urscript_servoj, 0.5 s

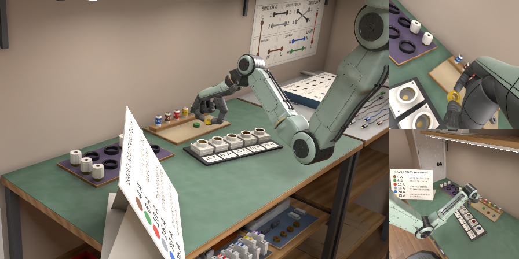R joints 24 16 108 15 -89 -21, 619 -160 81, 1 -1 -100, 100 3 1, 10, tips 22 35 129, 24 75 130, 8 54 76, -13 51 67. Torso joints 664. Base. Camera -130 1282 723, 45 -81 -38, -86 -51 8
servoj([0.4154, 0.2801, 1.8901, 0.2648, -1.5613, -0.3707])
rq_move(233)
set_thumb([0.022, 0.035, 0.129])
set_index([0.024, 0.075, 0.130])
set_middle([0.008, 0.054, 0.076])
set_ring([-0.013, 0.051, 0.067])
set_torso([0.664])
set_base([0.000, 0.000, 0.0000])

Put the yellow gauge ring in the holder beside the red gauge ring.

servoj([0.5742, 0.1540, 2.0286, 0.3502, -1.6247, -0.4913])
rq_move(255)
set_thumb([0.023, 0.040, 0.127])
set_index([0.025, 0.069, 0.128])
set_base([0.000, 0.000, -0.0002])
